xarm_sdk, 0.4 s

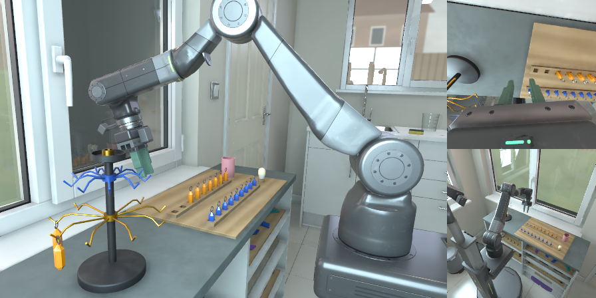R 637 21 149, -32 -4 -95, 14 -99 -1, 32. Base. Camera 153 710 381, 34 -92 -19, -93 -36 3
arm.set_servo_cartesian([636.7, 21.3, 148.5, -179.4, 18.8, 8.2])
arm.set_gripper_position(250)
base.move(0.0, 0.0, 0.0)

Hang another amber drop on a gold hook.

arm.set_servo_cartesian([614.9, -74.3, 128.2, -180.0, 19.3, 0.7])
base.move(0.0, 0.1, 0.0)
